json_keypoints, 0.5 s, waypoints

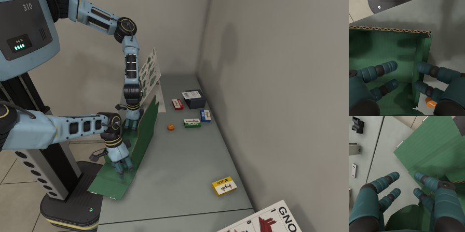R 452 -160 898, 21 -19 -96, -71 65 -28, 26, tips 18 -21 131, 19 21 131, -19 21 131, -19 -21 131. L 401 117 862, -1 2 -100, 1 100 2, 27, tips 19 21 107, 19 -22 109, -19 -22 109, -19 20 107. Base. Camera 662 -506 1524, -7 75 -66, 98 17 8
{"right": {"points": [426.2, -137.9, 1013.3, 467.8, -174.9, 904.5, 435.4, -145.4, 891.7], "thumb": [18.4, -21.1, 131.2], "index": [18.6, 20.7, 130.9], "middle": [-18.6, 20.7, 131.0], "ring": [-18.6, -20.7, 131.1]}, "left": {"points": [402.0, 114.9, 982.1, 400.7, 140.3, 862.5, 400.3, 93.3, 861.7], "thumb": [18.6, 21.3, 107.4], "index": [18.6, -22.0, 109.0], "middle": [-18.6, -22.1, 109.0], "ring": [-18.6, 20.2, 106.6]}, "base": [0.0, 0.0, 0.000]}

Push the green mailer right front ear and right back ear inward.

{"right": {"points": [443.3, -146.1, 996.3, 495.6, -180.0, 891.2, 459.4, -156.4, 875.6], "thumb": [18.4, -21.0, 131.2], "index": [18.6, 21.6, 130.9], "ring": [-18.6, -21.5, 131.4]}, "left": {"points": [408.1, 87.7, 1025.3, 407.0, 115.6, 905.4, 406.5, 60.2, 905.3], "thumb": [18.6, 26.7, 111.1], "index": [18.6, -26.2, 111.0], "middle": [-18.6, -26.3, 111.0], "ring": [-18.6, 26.6, 111.1]}, "base": [0.0, 0.1, 0.000]}
